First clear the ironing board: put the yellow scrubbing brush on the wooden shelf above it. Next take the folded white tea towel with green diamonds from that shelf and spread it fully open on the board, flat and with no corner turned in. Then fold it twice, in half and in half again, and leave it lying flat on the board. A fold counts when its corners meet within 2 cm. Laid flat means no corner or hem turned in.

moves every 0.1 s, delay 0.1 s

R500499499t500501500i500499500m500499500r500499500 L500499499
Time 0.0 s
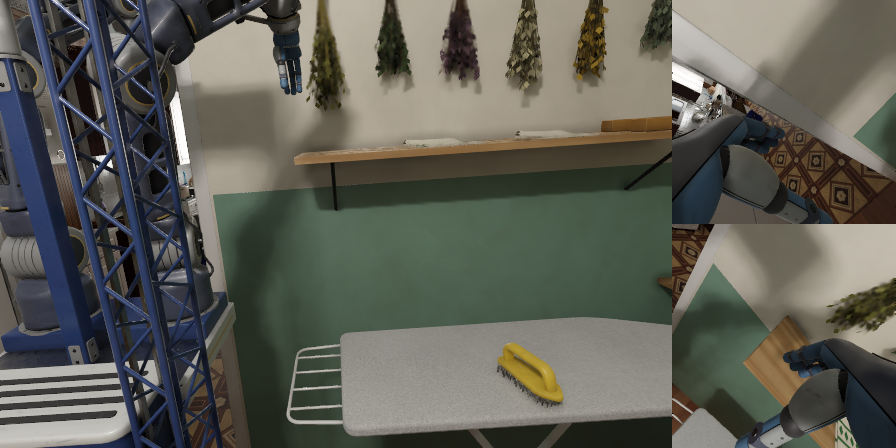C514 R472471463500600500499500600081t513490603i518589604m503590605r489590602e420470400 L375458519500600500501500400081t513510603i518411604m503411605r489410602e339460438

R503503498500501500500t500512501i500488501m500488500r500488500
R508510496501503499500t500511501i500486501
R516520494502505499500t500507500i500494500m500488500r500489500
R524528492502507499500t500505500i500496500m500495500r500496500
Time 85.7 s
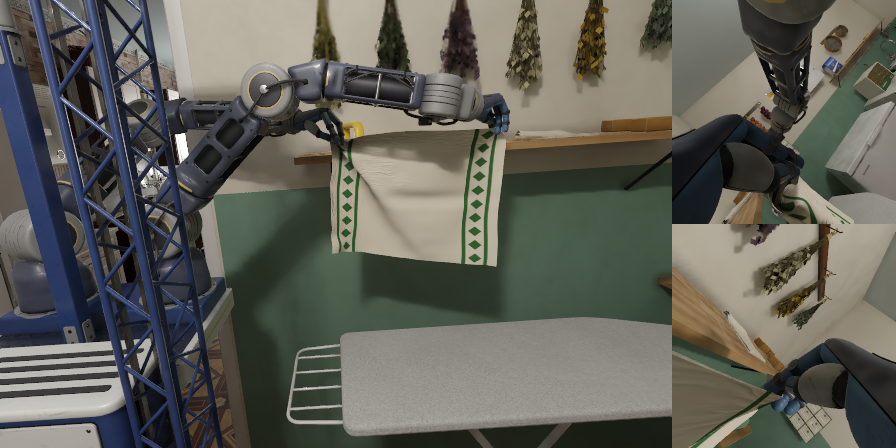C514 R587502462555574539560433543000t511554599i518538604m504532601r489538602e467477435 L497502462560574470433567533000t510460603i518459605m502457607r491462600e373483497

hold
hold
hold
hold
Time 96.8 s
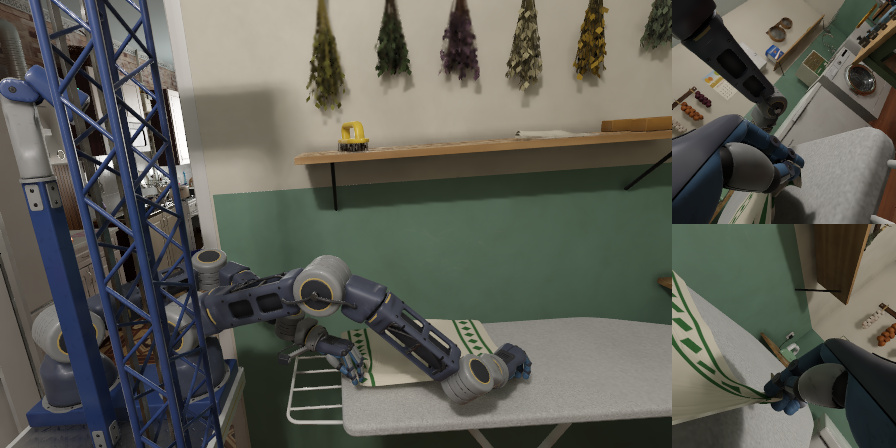C514 R590636428550579536564438546000t511554599i518538604m504532601r489538602e486571415 L499636429548581468432558545000t510460603i518460605m502457607r491462600e397590503

R499508482 L499508482500501500500
R499504489 L499504489
hold
hold
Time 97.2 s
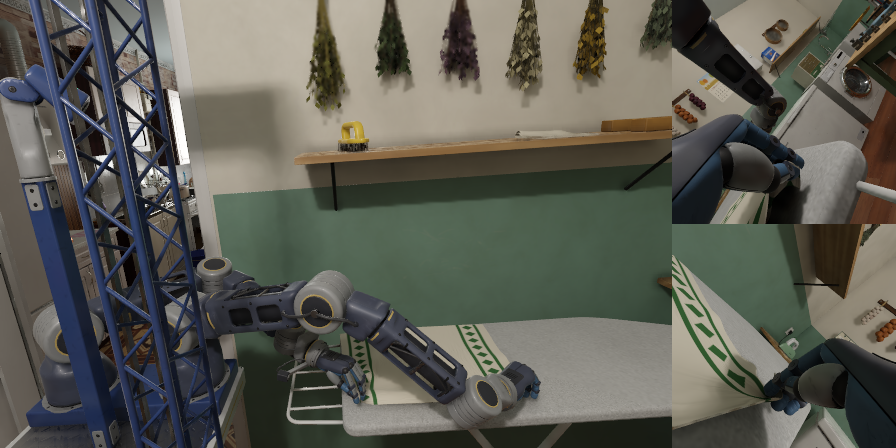C514 R590640420550579536564438546000t511554599i518538604m504532601r489538602e487577411 L499640421548582468433558546000t510460603i518460605m502457607r491462600e401595500

hold
hold
hold
R499498500 L499499500
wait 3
Rt507518487i498485492m500499499r500502500 Lt507472482i497519489m502513492r499497501
Rt504497499i500502499m499512503r499510501 Lt504492495i499502498m501498498r499491502
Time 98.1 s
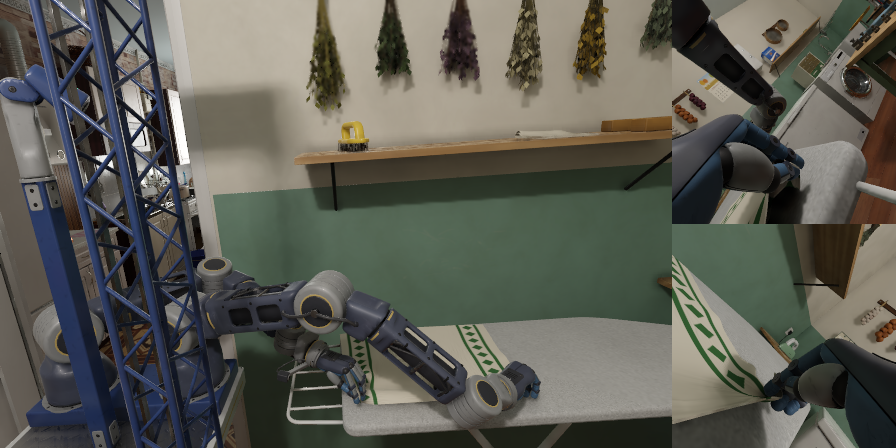C514 R590640420550579536564438546000t511554599i518538604m504532601r489538602e487577411 L499640421548582468433558546000t510460603i518460605m502457607r491462600e401595500

Rt502471506i501522503m499526505r498526502 Lt503518502i500482501m501486499r499477503
Rt501460507i500526502m499528505r499523500 Lt503527502i500475501m501480498r499475502
Rt501454508i500525502m499530506r501516499 Lt505531503i499475500m501482498r500482500
Rt502449507i500529502m499531507r502507498 Lt501517500i499487499m500489498
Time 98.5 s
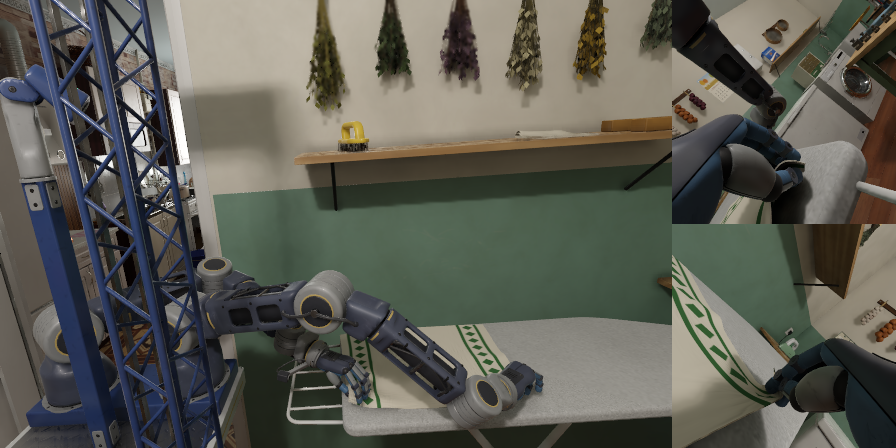C514 R590640420550579536564438546000t512552596i518541602m504537598r488559604e487577411 L499640421548582468433558546015t512472604i518446606m503444606r489442603e401595500

Rt503443506i500535503m499534508 Lt500505500i500496500m500497500
Ri500541503m499528508 Lt500502500
Rt507442506i499545504m501511502 Lt500502500i500501500
Ri498547505m501499501
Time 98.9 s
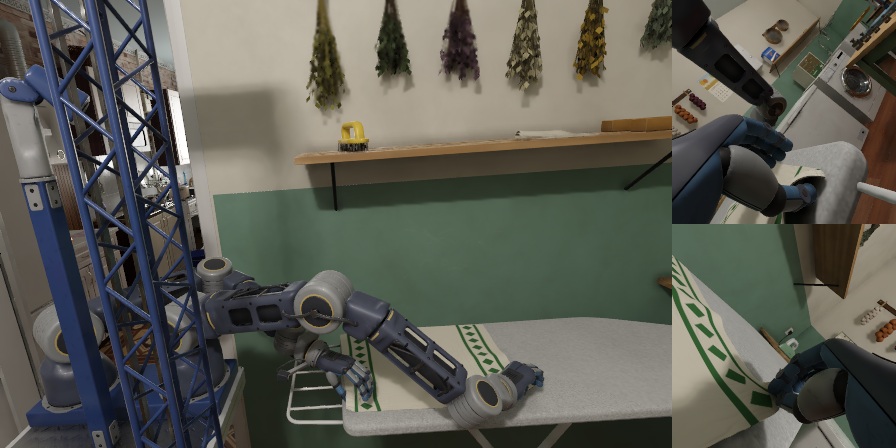C514 R590640420550579536564438546000t509542595i517540598m503568604r490566602e487577411 L499640421548582468433558546039t513486604i518433606m503434606r490434602e401595500

Rt505478501i499520501
Rt503493500i501492502 Lt499503500
Ri502485502
Rt502494500i501487501 Lt499503501
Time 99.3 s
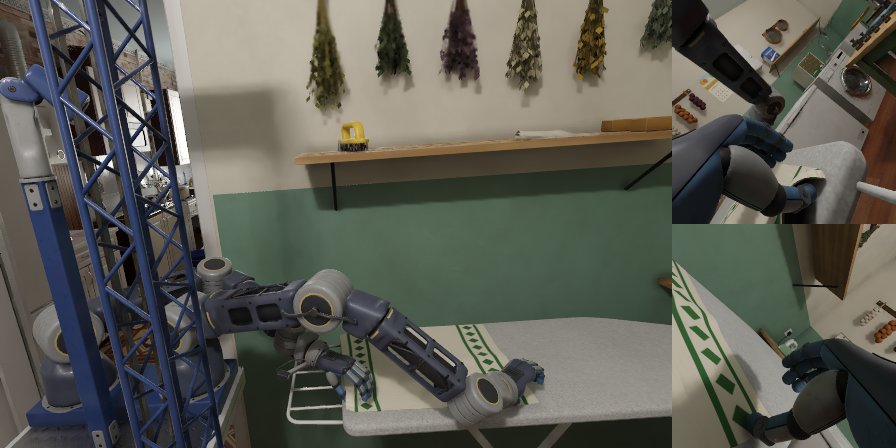C514 R590639420550579536564438546049t515509604i517575605m504566605r490566602e486576411 L499640421548582468433558546039t513486604i518434605m503434606r490434602e401595500

Rt501495500
Rt500496500
Rt500497500 Lt499504500
Rt499498500
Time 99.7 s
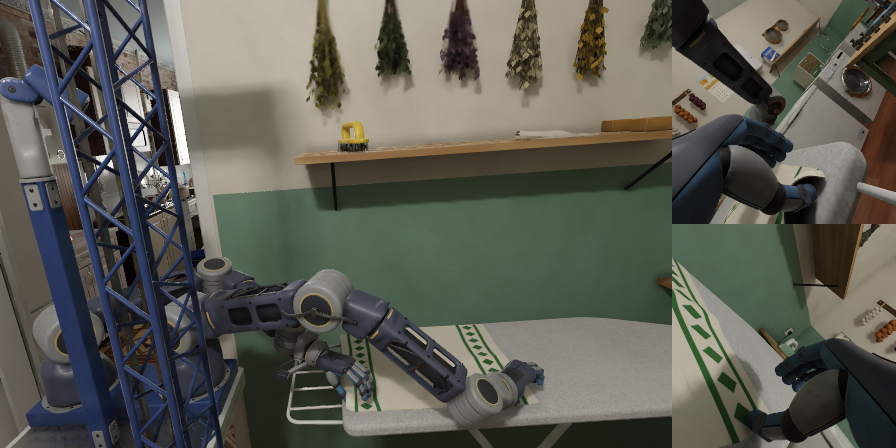C514 R590639420550579536564438546043t516510603i517566605m504566605r490566602e486576411 L499640421548582467433558546039t513486605i518434605m503434606r490434602e401595500

Rt499499500
Rt498499500
R500501500t498500500
R500499500t497500500 L500498500
R499498500t497500501 L500497500t500505500
R499496500t497501501 L499496499
R499495497 L496495498
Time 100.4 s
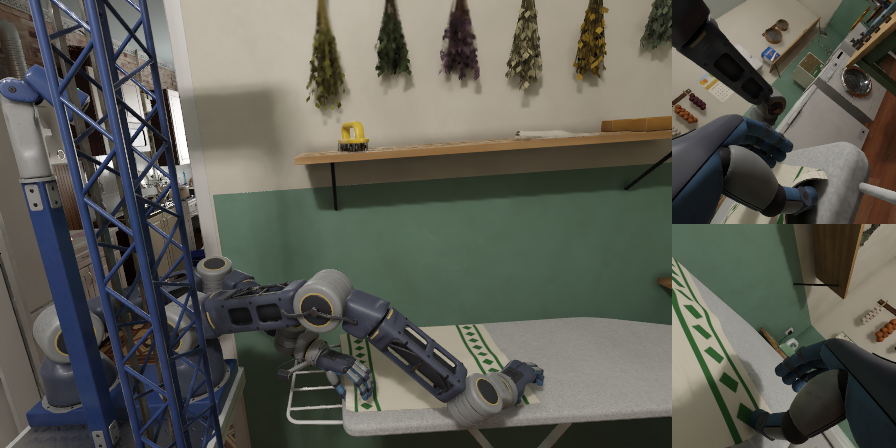C514 R590639420550579536564439546042t513512604i517566605m504566605r490566602e486576411 L499639421548582468433558546042t512489604i518434605m503434606r490434602e401594500

R499496493t500501501 L492496498t500498500
R499496489 L489497497t500497500
R499496488 L488496496t500497500
R499496487 L487496497t500498500
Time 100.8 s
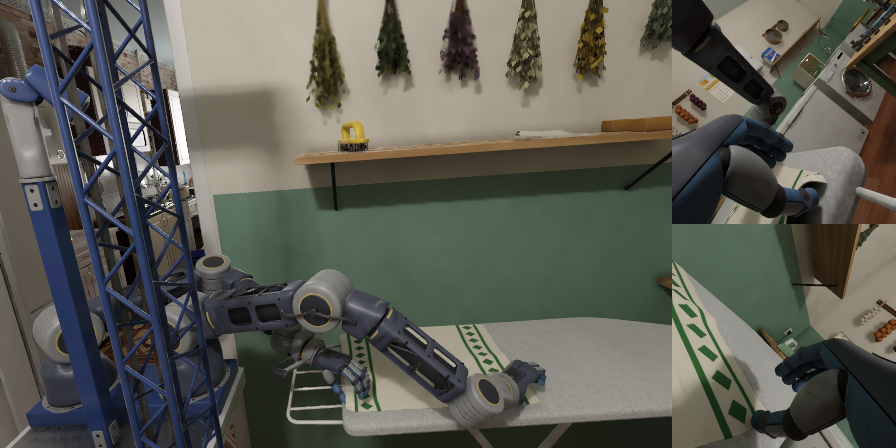C514 R590638417550579536564438546041t512513605i517566605m504566605r490566602e486576410 L496638420548582467433558546042t512489604i518434605m503434606r490434602e399593502

R499495488 L487496498
R498493489 L488494501
R498488490 L488492505
R498482492 L489489511
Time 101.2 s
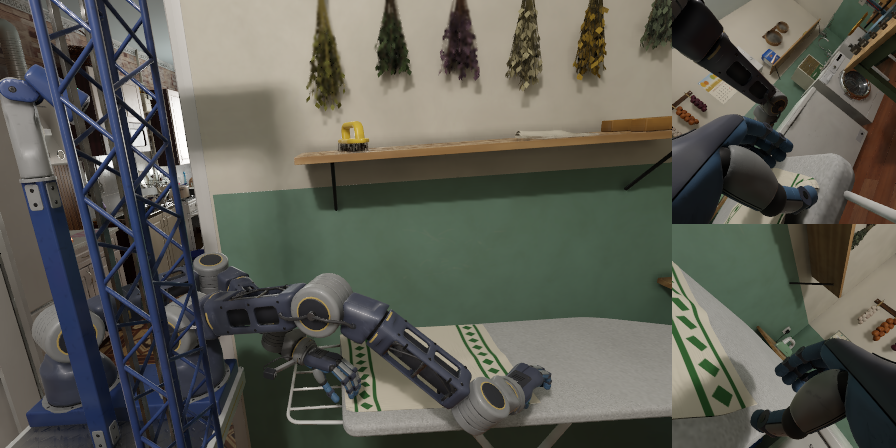C514 R590636413550579536564438546041t512513605i517566605m504566605r490566602e485576408 L491636420548582468433558546040t513488604i518434605m503434606r490434602e396591505

R497475494 L490485517
R496474496 L492484519
R497478497 L494486517
R498486498 L496491510
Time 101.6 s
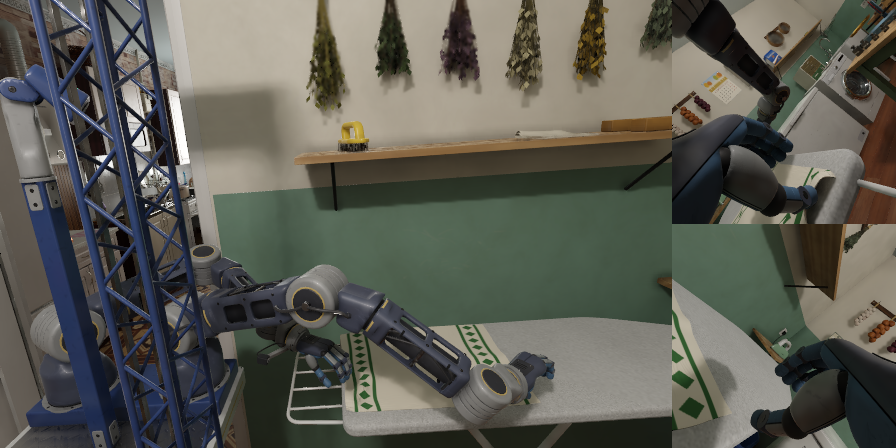C514 R589627411550579536564438546041t512513605i517566605m504566605r490566602e484571408 L487631427548582468433558546040t513488604i518434605m503435606r490434602e391586508

L497496504
hold
R499499499
hold
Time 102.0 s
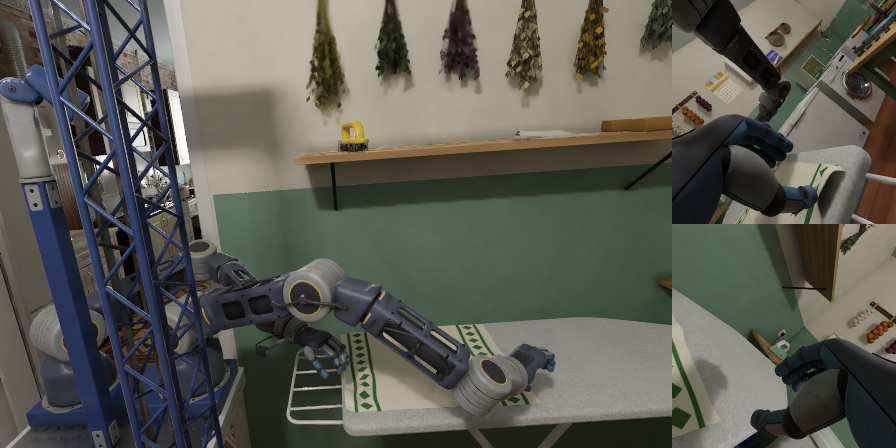C514 R589624410550579536564438546041t512513605i517566605m504566605r490566602e483569408 L486629430548582467433558546040t513488604i518434605m503435606r490434602e388584510

L502500497
L507502493
L512504488500500501500
L516505484
L518506482
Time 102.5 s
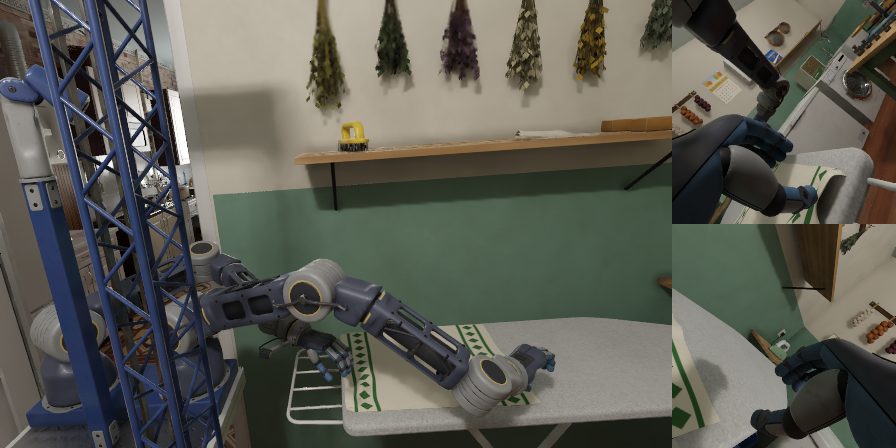C514 R589624410550579536564438546041t512513605i517566605m504566605r490566602e483569408 L490630426547582467432557546040t513488604i518434605m503435606r490434602e394584505

L519507482
L515509486
L509511491
L504512495
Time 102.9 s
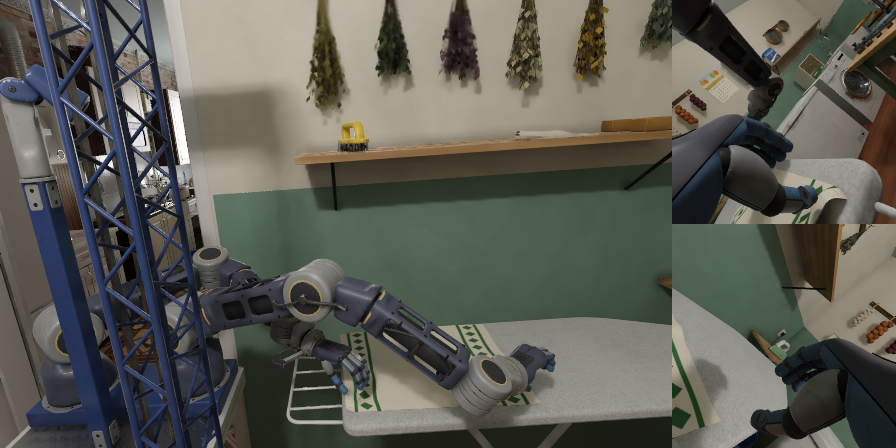C514 R589624410550579536564438546041t512513605i517566605m504566605r490566602e483569408 L497634420547582467432557546040t513487604i518434605m503434606r490434602e400587500

R499499500 L501512497
L500509498
hold
hold
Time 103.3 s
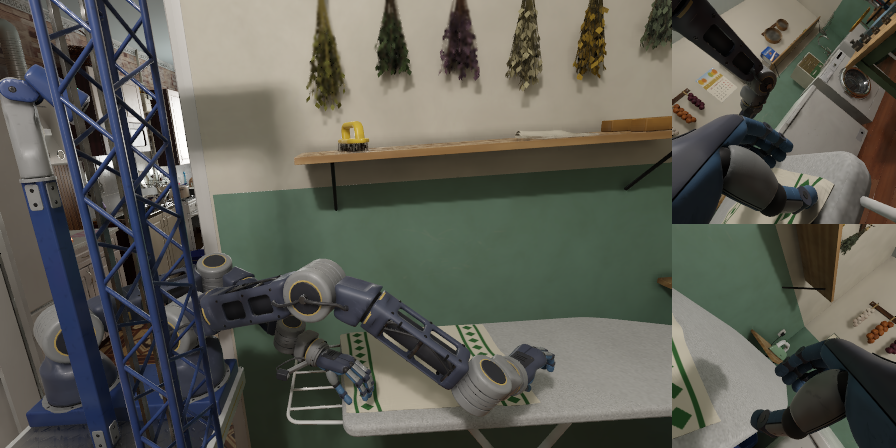C514 R589624410550579536564438546041t512513605i517566605m504566605r490566602e483569408 L499639419547582467432557546040t513487604i518434605m503434606r490434602e402592499

hold
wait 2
L499500499
L499501499
hold
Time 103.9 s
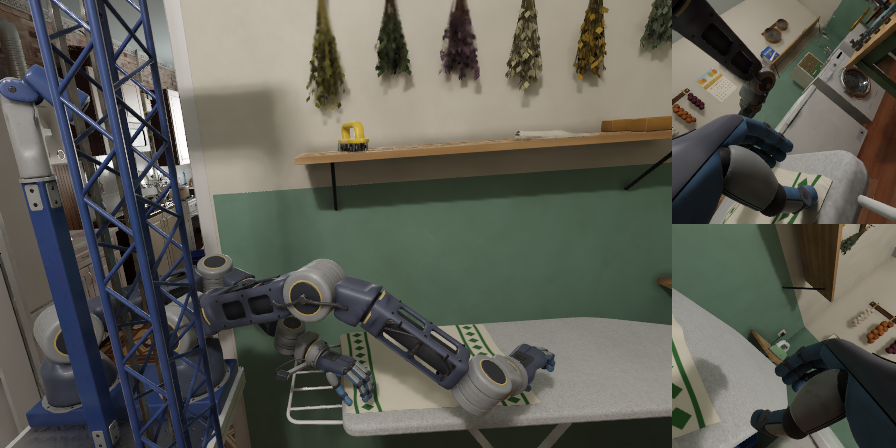C514 R589624410550579536564438546041t512513605i517566605m504566605r490566602e483569408 L499639419547582467432557546040t513487604i518434605m503434606r490434602e402593499

L499500498
L498500496
L498500494
L498501493
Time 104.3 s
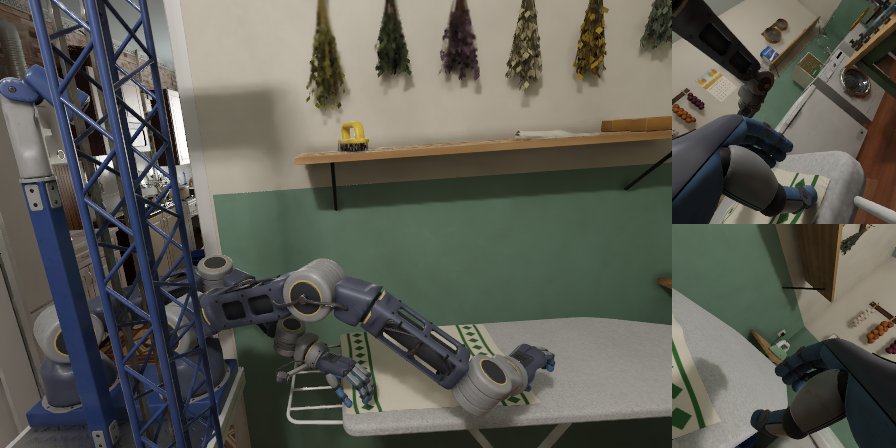C514 R589624410550579536564438546041t512513605i517566605m504566605r490566602e483569408 L499640418547582467432557546040t512487604i518434605m503434606r490434602e402593499

L498502493
L497502493
L498502494
Lt503501500
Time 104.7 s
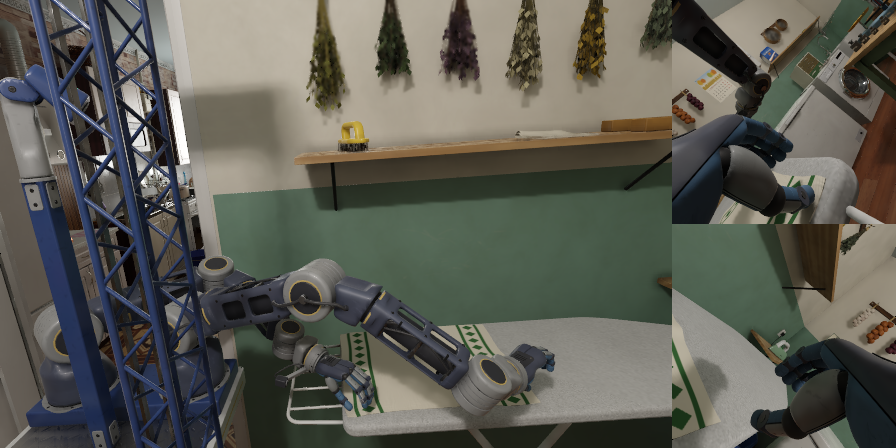C514 R589624410550579536564438546041t512513605i517566605m504566605r490566602e483569408 L498640415547582468432557546038t511486604i518434605m503434606r490434602e403593497

Lt503502501
hold
L498501499t504503501
R499499501t500493500i500507500m500507500r500507500 L498498499t504511500i500493500m500493499r500493500
R499499505 L498491499t504514500
R499498511 L497484502500500500500t503514500m500494500
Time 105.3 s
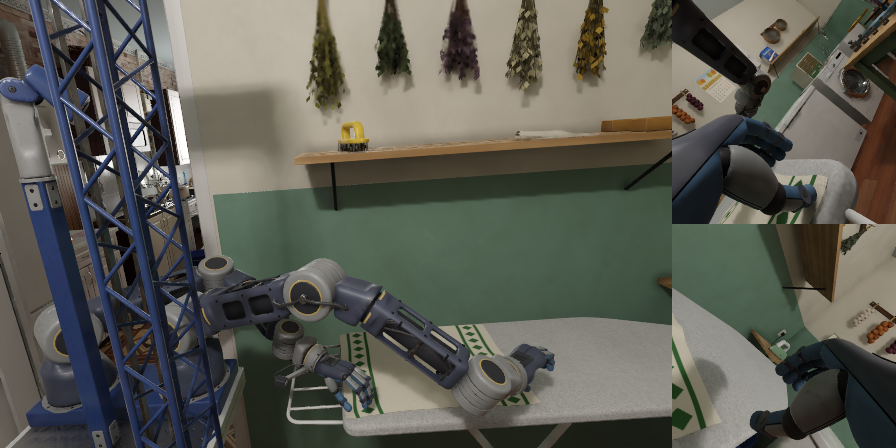C514 R589624411550579536564438546047t512510605i517569605m504569605r490570602e483569408 L498639415547582468432557546045t513489605i518431605m503431605r490430602e403593497

R499498516 L497480508501500500500t500506500
R498500519497497501500 L498483512503503501500t498498500
R498500519493494502500 L499488515506507502500t498496500
R499501521490492502500 L499492520508510503500
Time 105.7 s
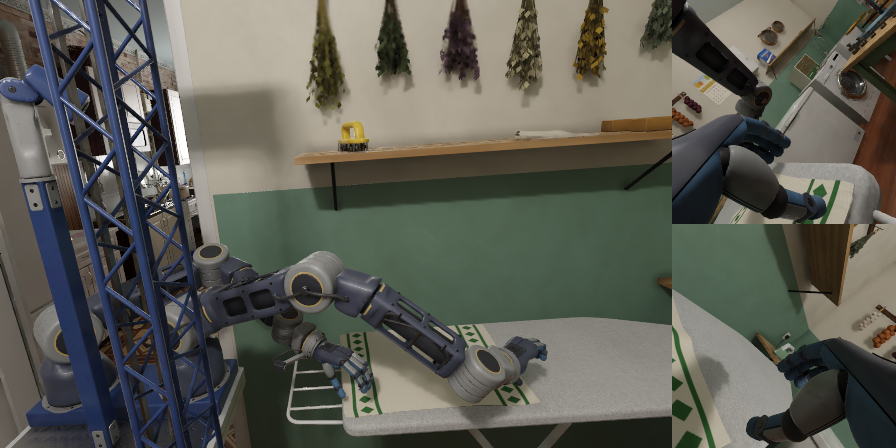C514 R588624418548580534563441550054t512506605i517572605m504573605r490573602e483566411 L497632419545584469433555550057t514497605i518428605m503427606r490427602e401584498

R499501525489490502500 L499495524509512503500t499498500
R498501527488490502500 L499496527509512504500
R498501527488490502500 L499496528510512504500
R498501528489490503500 L499496528510512504500
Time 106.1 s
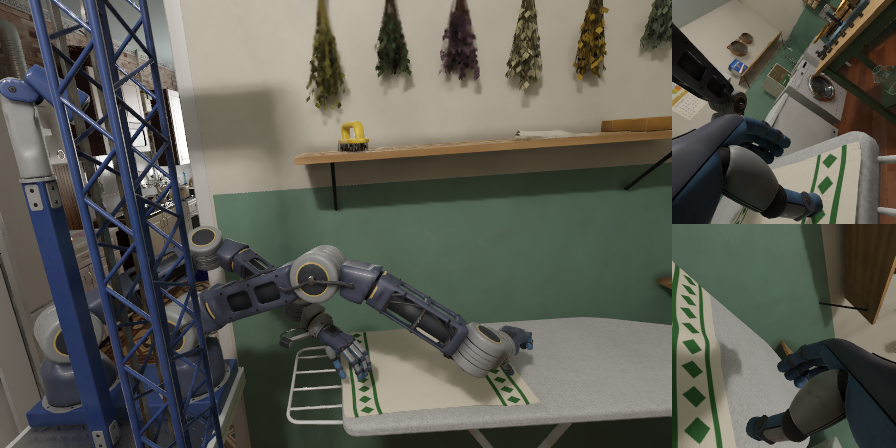C514 R588625429542587526556452568054t512506605i517572605m504573605r490573602e485565419 L497631431535590473441543568055t513495605i518428605m503427606r490427602e400570495

R498503527489490503500 L499497527510512504500
R499503526488490502500 L500498524510512503500
R500503522488490500500 L501500519510510501500
R500504520489490499500 L501501515510509500500
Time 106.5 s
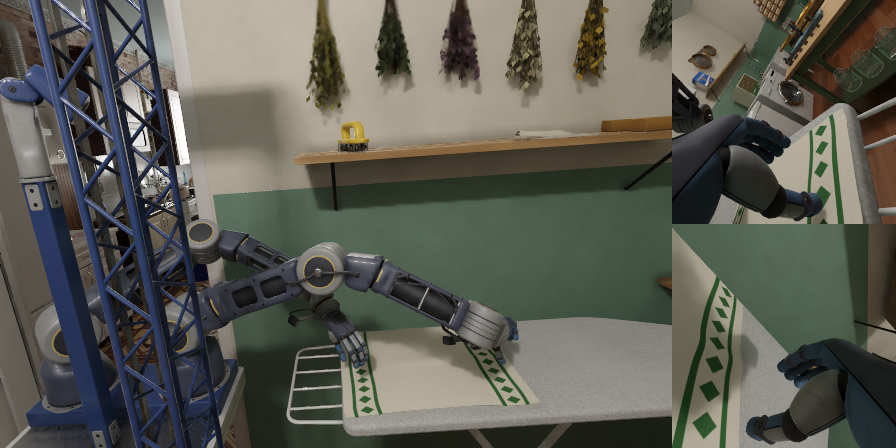C514 R587627441536592516546468583054t512506605i517572605m504573605r490573602e487565427 L497630442526595482453529583054t512494605i518428605m503427606r490427602e401564491

R500505519490491498500 L501502513509509500500
R500505518489491498500 L501502513509509500500
R500505518489491498500 L501503512509509499500
R500505518489491497500 L502503513510509499500
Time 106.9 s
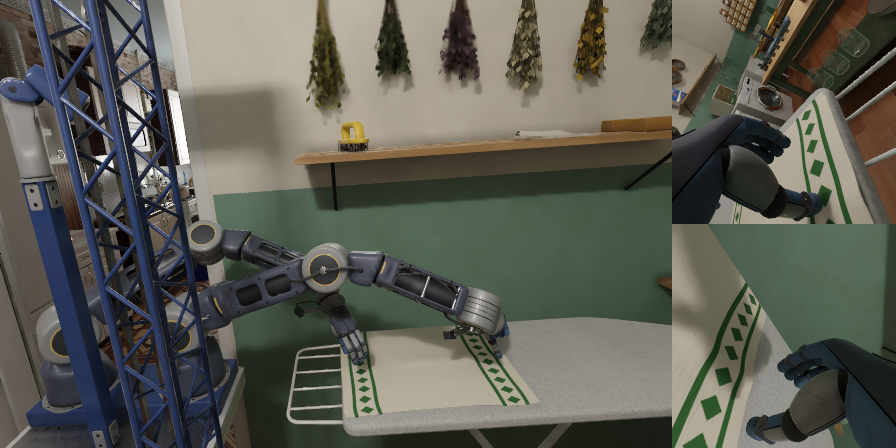C514 R588630450537593505531483594054t512506605i517572605m504573605r490573602e488568436 L498632450525597493466516593054t512494605i518428605m503427606r490427602e404565487

R500505517489491497500 L502503512509509500500
R500504515491492498500 L501502510508508500500
R500503511494495499500 L500501508506505500500
R500501506496497499500 L500500504504503500500
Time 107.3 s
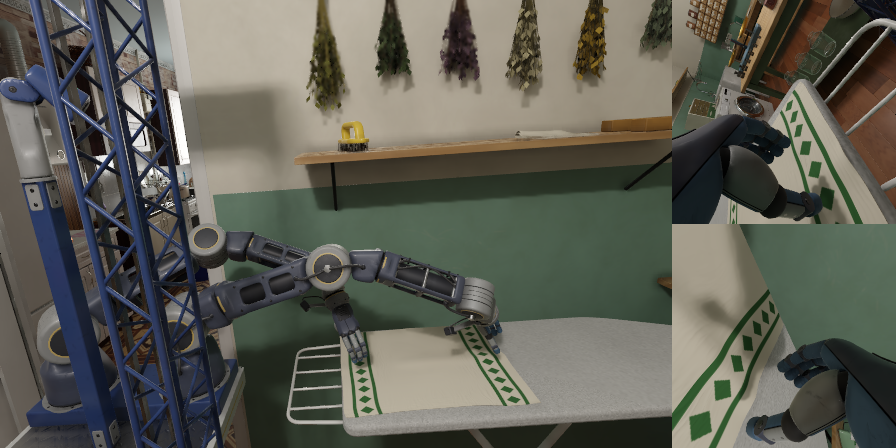C514 R588633457540592496520495598054t512506605i517572605m504573605r490573602e489570441 L498633455524597501477504597054t512494605i518428605m503427606r490427602e406566484

hold
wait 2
L499499499
R499499500 L499500499
R499504500 L499504499
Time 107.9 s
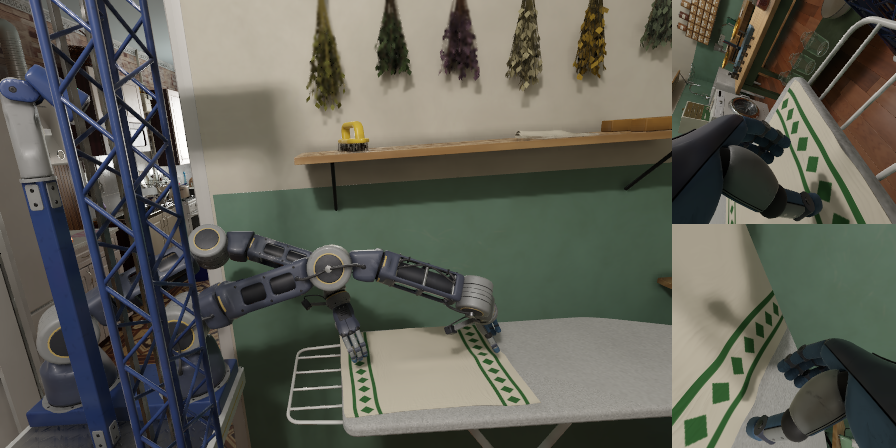C514 R588633457541591495519497598054t512506605i517572605m504573605r490573602e489571442 L499634456524597502479503598054t512494605i518428605m503427606r490427602e407566484

R499509500 L499509499500500499500
R499513500 L499513499
R499515501 L499515500
R499515501 L500514500
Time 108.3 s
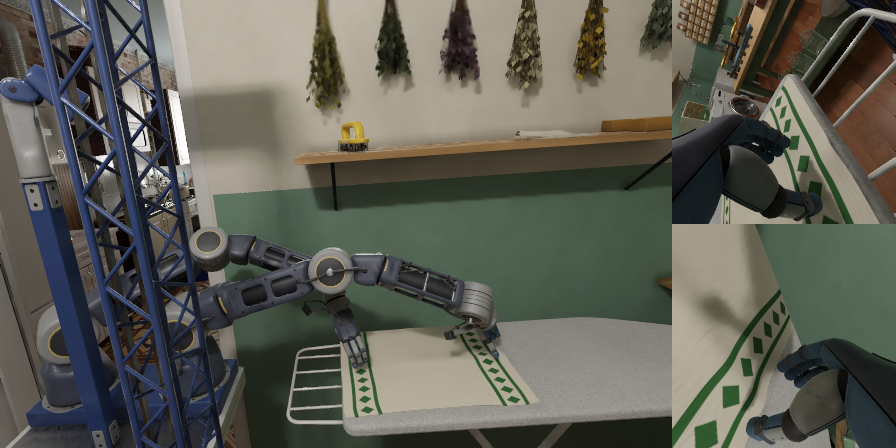C514 R588639458541591495519497598054t512506605i517572605m504573605r490573602e490573442 L499639456525597502479503598054t512494605i518428605m503427606r490427602e407569485

R498511501 L500511500
R498506500 L499506499500501500500
hold
hold
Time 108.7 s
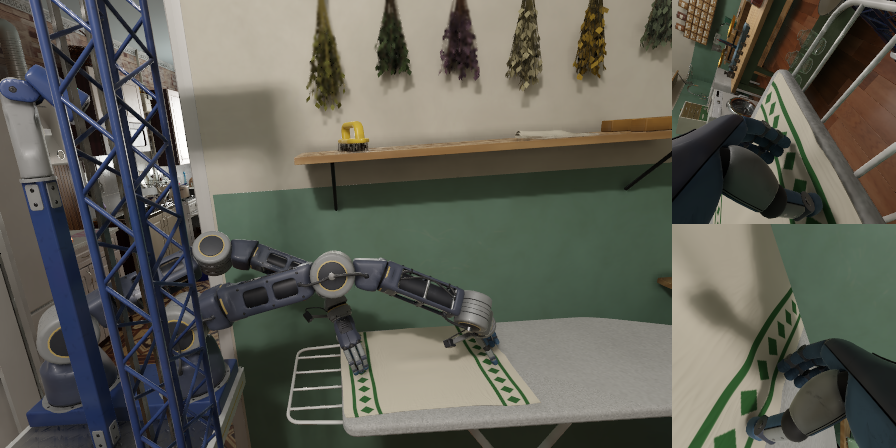C514 R588643458541591495519497598054t512506605i517572605m504573605r490573602e490575442 L499643456525597502479503598054t512494605i518428605m503427606r490427602e408572485

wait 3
R499500499 L499500499
R499502499 L499501499
R499503499 L499502499
R499502499 L499502499
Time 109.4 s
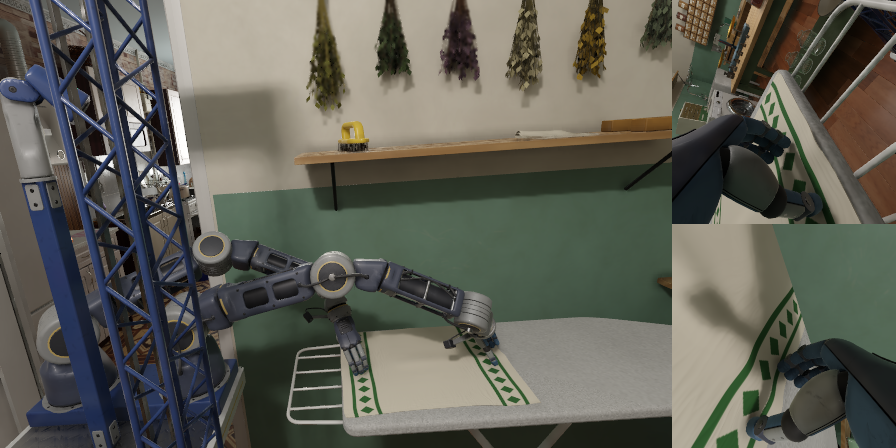C514 R588643458541591495519497598054t512506605i517572605m504573605r490573602e490575442 L499643456525597502479503598054t512494605i518428605m503427606r490427602e408572485

R499503499t501500500
L499502499
hold
L499502499499500500500
Ri501501500 Lt501499500
hold
Rt501505500i501495500m500495500r500495500 Lt501495500i500506500m500505500r500505500
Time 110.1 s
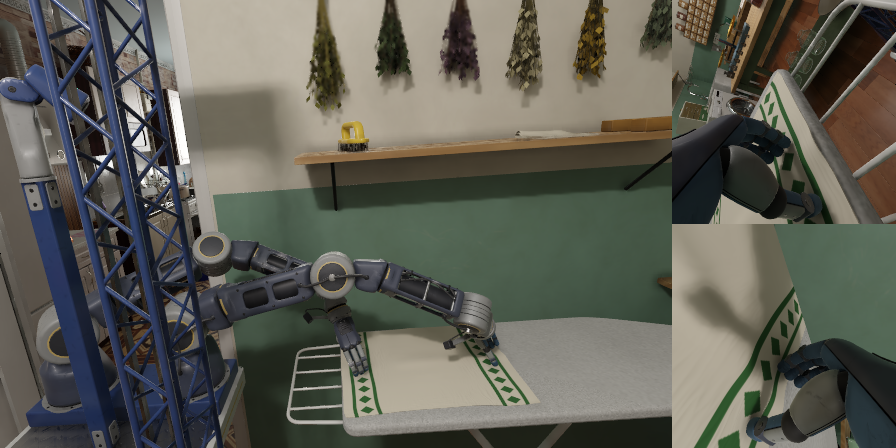C514 R588643459541591495519497598054t512506605i517572605m504573605r490573602e490575442 L499643456525597502479503598055t512495604i518428605m503427606r490427602e408572485

Ri500494500
R499504499m500495500r500495500 Lt501495500i500505500m500505500r500505500
Rt501505500m500495500r500495500 L499502499t501494500i500505500m500505500r500505500
R499503498500500501500i500494500m500495500r500495500 Li500505500m500505499r500505500
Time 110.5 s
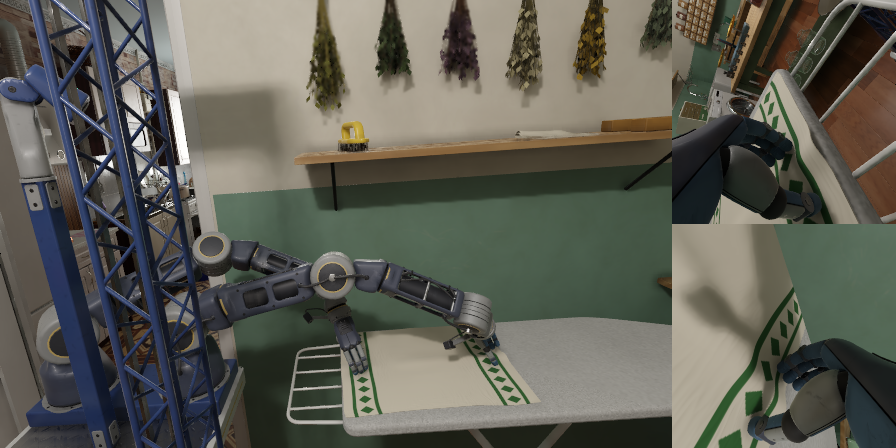C514 R588643459541591496519496598049t511507604i517571605m504567605r490567602e490575442 L499643456525597502479503598048t512494604i518434605m503433606r490433602e408572485

Rm500495500r500495500 Li500505500m500506499r500505500
Rt502505500i501499500m500495500r500495500 Lt501499500i500505500m500505500r500505500
R499504498m500495500r500495500 Li500505500m500504500r500505500
Rt501505500m500495500r500495500 L499503499i500505500m500504500r500505500
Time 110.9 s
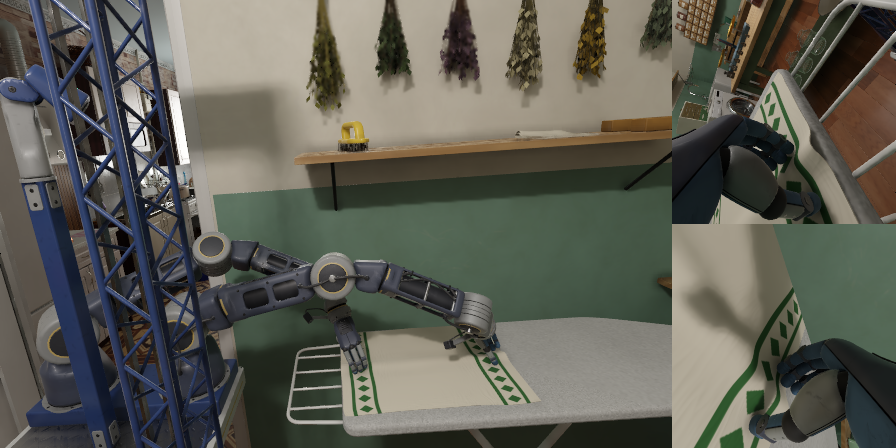C514 R588643459541591496518496598045t511509604i517571605m504561605r490561602e491576442 L499643456525597502479503598043t512494604i517437605m503439605r490439602e408572485

Rt501506500m500495500r500495500 Li500505500m500505500r500505500
Rm500495500r500495500 Li500506500r500505500
Rt502506500m500495500r500495500 Lm500505500r500505500
Rt502506500m500495500r500495500 Li500507499m500505500r500505500
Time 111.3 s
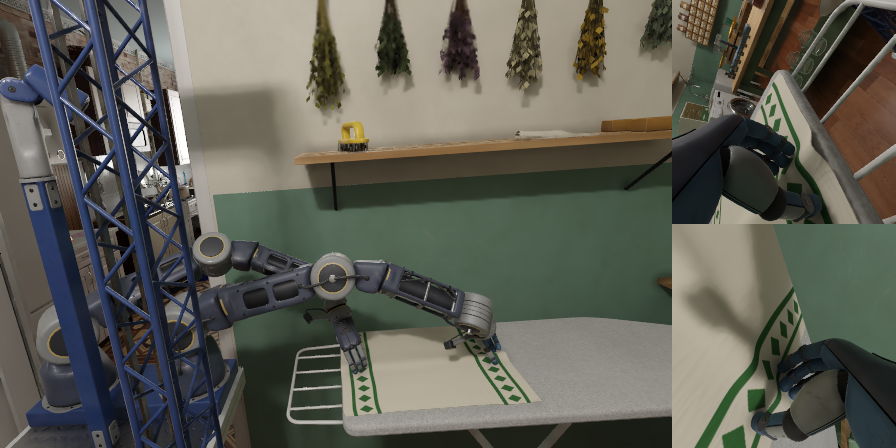C514 R588643459541591496519496598039t511512604i517571605m504554605r490554602e491576442 L499643455525597501479504598040t512494604i517439606m503445605r490446602e408572485

Rm500495500r500495500 Li500502499m500505500r500505500
Rt502506500i500499500m500495500r500495500 Lm500505500r500505500
Rt502506500m500495500r500495500 Lm500505500r500505500
Rt502506500m500495500r500495500 Lm500505500r500505500
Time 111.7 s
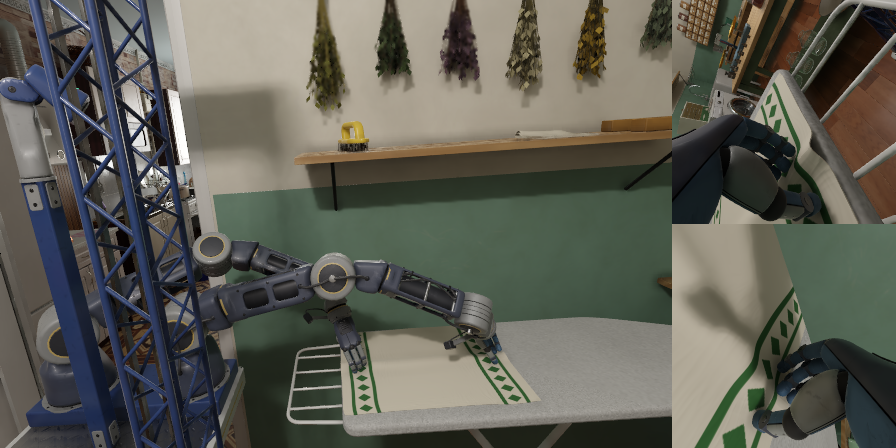C514 R588643459541591496519496598035t511514605i517572605m504549605r490549602e491576442 L499643456525597501479504598036t512494604i517441605m503450605r490451602e408572485

R499503499t502507500m500495500r500495500 Li501500500m500505500r500505500
Rt502507500m500494500r500495500 Lm500505500r500505500
Rt502508500m500494500r500495500 Lm500505500r500505500
R499504499t502508500m500494500r500495500 Lm500505500r500505500
